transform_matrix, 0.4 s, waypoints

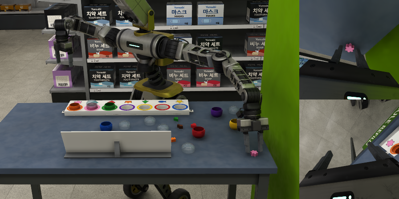R 331 -330 173, 0 0 -100, 4 100 0, 110. L 291 806 24, 22 26 -94, -76 65 0, 40. Base. Camera 1517 1392 779, -68 -63 -38, -67 74 -2
right matrix: -0.999 0.044 0.005 0.331 0.044 0.999 -0.003 -0.330 -0.005 -0.003 -1.000 0.173; gripper: 0.110
left matrix: -0.616 -0.756 0.224 0.291 -0.709 0.655 0.261 0.806 -0.344 0.002 -0.939 0.024; gripper: 0.040
base: 0.000 0.000 0.000

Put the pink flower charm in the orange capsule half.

right matrix: -0.999 0.042 0.005 0.331 0.042 0.999 -0.002 -0.330 -0.006 -0.002 -1.000 0.173
left matrix: -0.614 -0.757 0.225 0.291 -0.711 0.653 0.261 0.806 -0.344 0.000 -0.939 0.018
